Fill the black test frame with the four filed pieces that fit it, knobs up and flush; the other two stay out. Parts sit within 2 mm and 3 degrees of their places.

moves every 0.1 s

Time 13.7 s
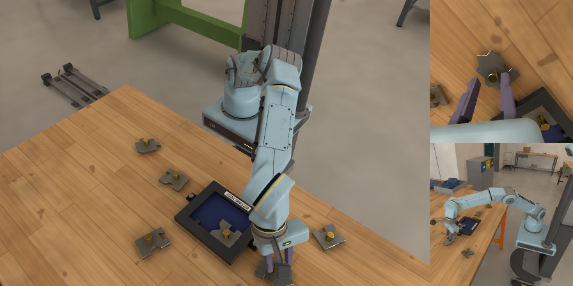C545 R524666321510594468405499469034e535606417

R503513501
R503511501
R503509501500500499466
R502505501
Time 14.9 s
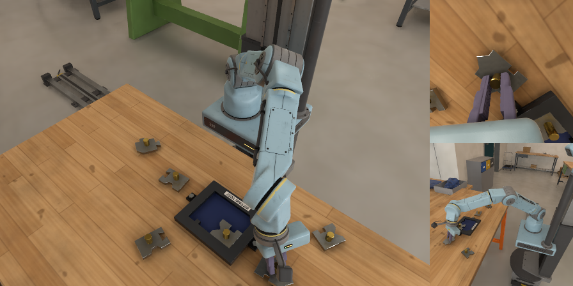C545 R525669322510594468405500469015e536607417

R492473506500501500500
R483471515500502500500
R473476523500503500500
R466484529500504500500e493472522
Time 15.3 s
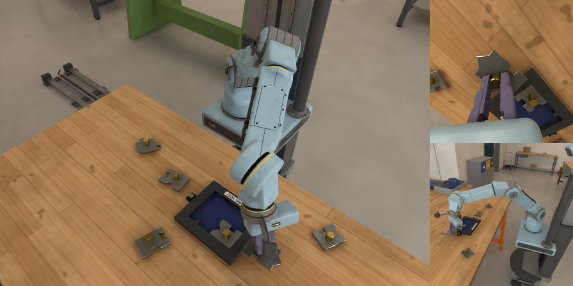C545 R517658330509594467404500473015e534598423

R463493532500504500500
R462498533500504500500
R460499533500504500500
R462500532500504500500
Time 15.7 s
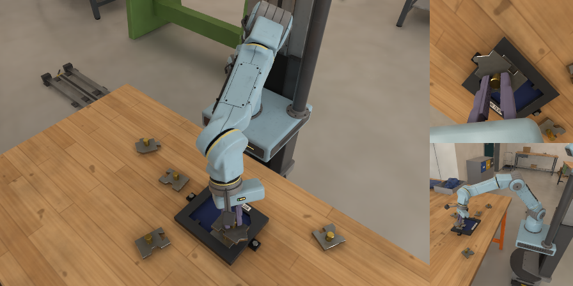C545 R503657343507594467403500478015e529588432

R464501532500505500500
R470505527
R477511520501502500500
R487514511501502500500
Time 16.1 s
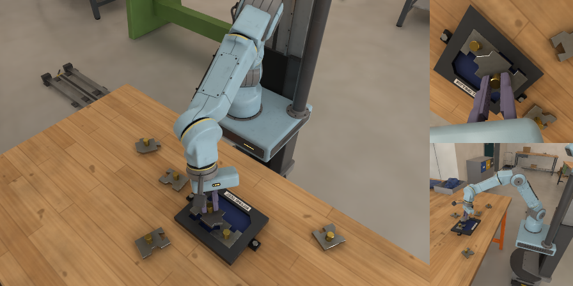C545 R489661355505594467401500483015e524582438

R494513505500501500500
R499510501
R500505500
hold
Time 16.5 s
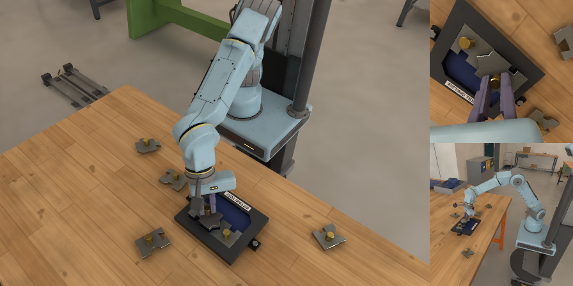C545 R489665356505594467401500483015e523583437

hold
hold
R500502501
R500504501
R500504501
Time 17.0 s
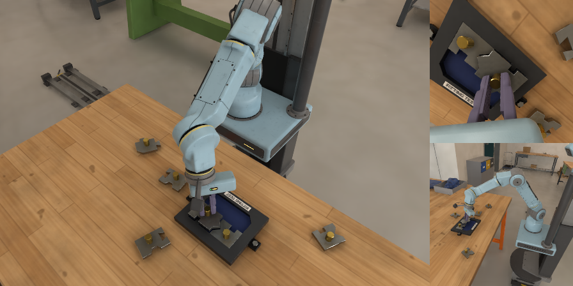C545 R489666356505594466401500483015e523583437

R500503500
R500502500
R500502500
R500503501
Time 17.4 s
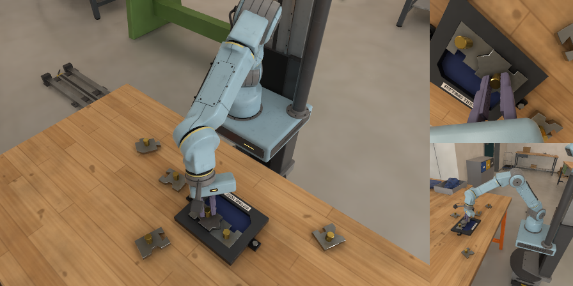C545 R489667356505594466401500484015e523584436

R499505500500500499500
R499505500
R499504500
hold
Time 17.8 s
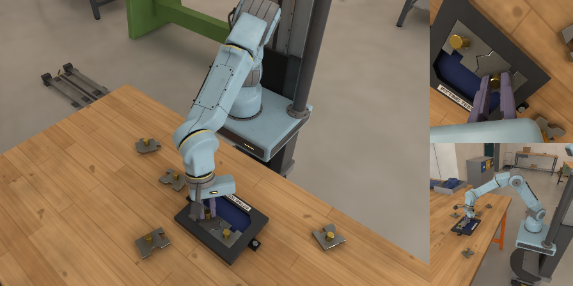C545 R488669356506594466401500484015e522584435

hold
R499501500500500500511
R499500500
hold
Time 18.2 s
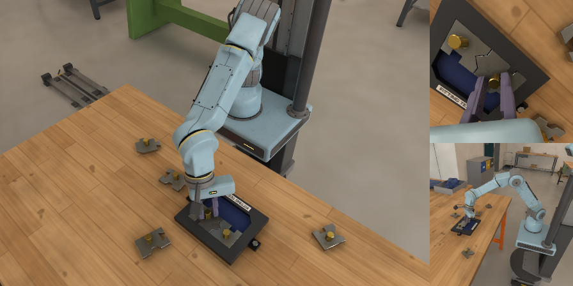C545 R488669356506594466401500484026e522584435

hold
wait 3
R499497500
R498492499
R498485499
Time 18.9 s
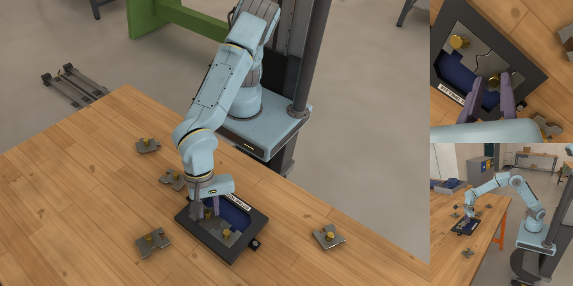C545 R488669356506594466401500484026e522584436

R499480501500500500508
R497479505501499500500
R491482511502498500500
R482489521503497501500
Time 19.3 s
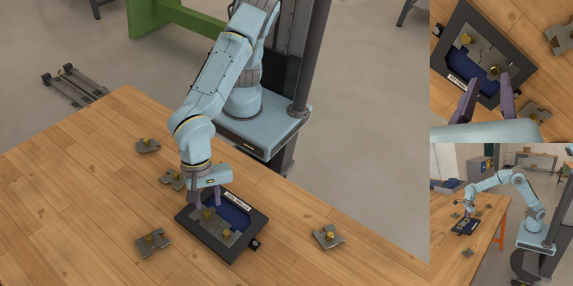C545 R487660357506594467402500483034e522581440

R475496531505496502500
R471499536506495502500
R469500539506494501500
R469500539506494501500
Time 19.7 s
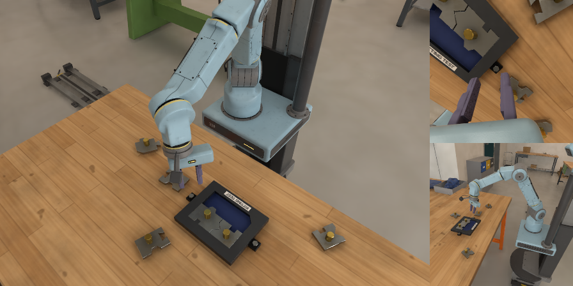C545 R475658374506597475403500475034e517577446

R469500539507494502500
R469500539507494503500
R469500539506494502500
R469500540506494502500
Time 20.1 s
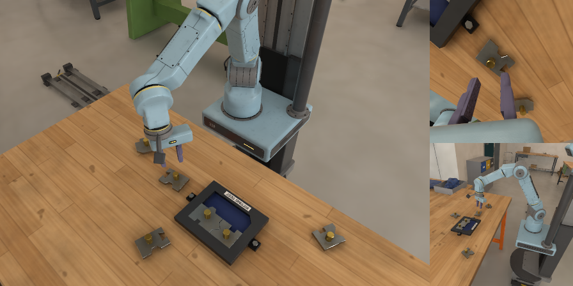C545 R462658391505599485406500466034e511574451

R469502540507494503500
R469505538506494503500
R469509538506495503500
R471510536506495503500
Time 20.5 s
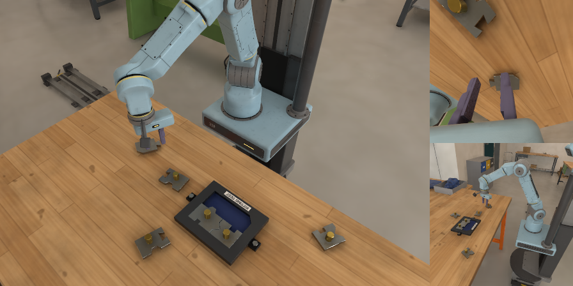C545 R449661409502600494409500458034e506573455

R476510531505495502500
R483508521503497502500
R491505511502499501500
R497502504
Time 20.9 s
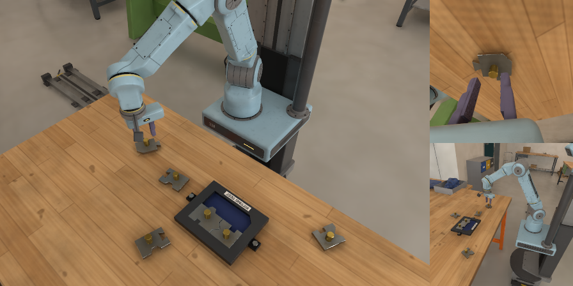C545 R442664419500600500411500454034e503574456

hold
hold
R500500500
hold
R500504501
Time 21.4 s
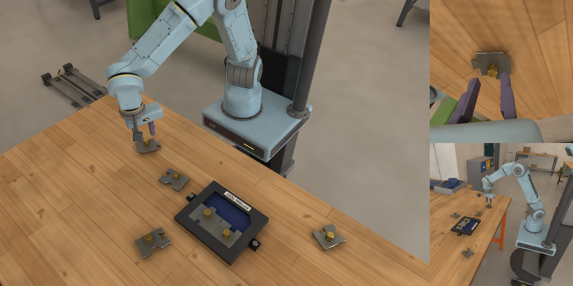C545 R442664419500600500411500454034e503574456

R501509501
R502513501
R503514501
R503512502
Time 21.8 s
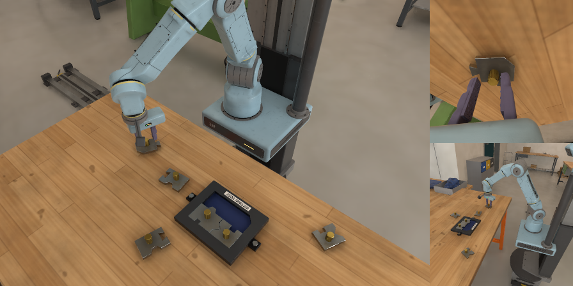C545 R443670420500600500411500454034e502575454

R502509501500500500466
R502505501
hold
R500500500
